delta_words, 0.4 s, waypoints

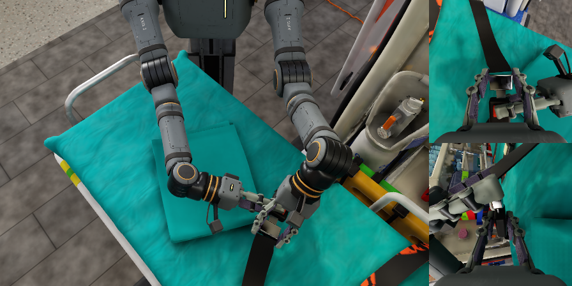R 132 752 244, 94 26 -23, -27 96 -3, 24. L 113 726 181, -41 82 -40, -86 -20 47, 48. Camera 1937, -1 87 49, 100 1 0

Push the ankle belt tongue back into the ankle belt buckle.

R up 1 away 1 cw 1 close 24 L left 3 up 1 near 7 tipaway 0 close 9
